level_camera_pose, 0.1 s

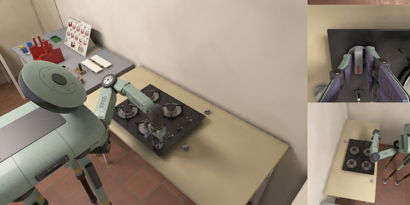R -59 1076 859, 0 100 1, -69 -1 73, 21. Base. Camera 1972, -5 66 75, 100 8 0
R485769465500600501431499573021 B500500500

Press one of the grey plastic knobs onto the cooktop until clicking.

R485769465500600501431499573025
